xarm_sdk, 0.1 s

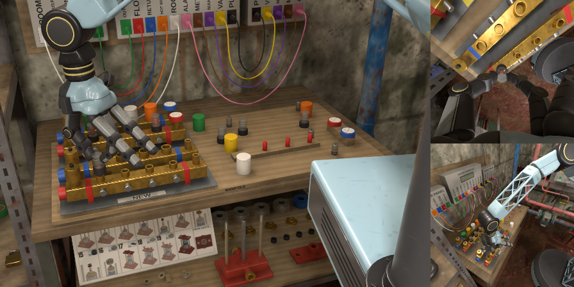R 571 586 132, -2 -5 -100, -49 -87 5, 15, tips 0 -21 175, 30 126 156, 0 17 177, -30 126 156. Camera -328 396 630, 88 -7 -48, -9 -100 -2
arm.set_servo_cartesian([571.2, 586.1, 132.2, 177.1, -0.3, -29.7])
arm.set_gripper_position(86)
arm.move_thumb(0.0, -21.2, 174.9)
arm.move_index(30.3, 126.2, 155.5)
arm.move_middle(0.0, 17.5, 177.0)
arm.move_ring(-30.3, 125.6, 156.0)

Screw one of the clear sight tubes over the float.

arm.set_servo_cartesian([570.4, 586.1, 126.8, 177.1, -0.3, -29.7])
arm.set_gripper_position(3)
arm.move_thumb(0.0, -0.7, 165.8)
arm.move_index(30.3, 128.4, 153.2)
arm.move_middle(0.0, -14.3, 160.8)
arm.move_ring(-30.3, 125.1, 156.7)
